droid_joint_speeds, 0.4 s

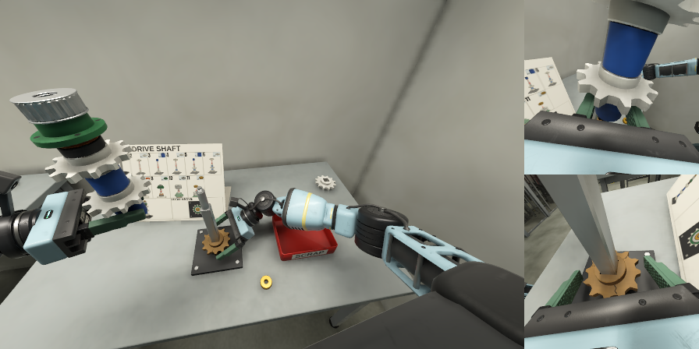R joints 81 22 -78 70 -56 48 -82, 526 30 792, -10 88 -47, 99 11 -1, 110. L joints 79 67 -55 120 -42 32 -60, 469 141 1073, 24 -96 -16, -97 -24 0, 44. Torso joints 417. Base. Head -17 40. Camera 190 -25 1334, 73 -23 -64, -29 -96 0

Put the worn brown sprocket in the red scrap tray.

[-0.01, -0.05, -0.01, -0.04, -0.01, -0.01, -0.01, 0.00, 0.00, 0.00, 0.00, 0.00, 0.00, 0.00, 0.00, 0.69, 0.000, 0.000, 0.000, 0.000, 0.00, 0.00]
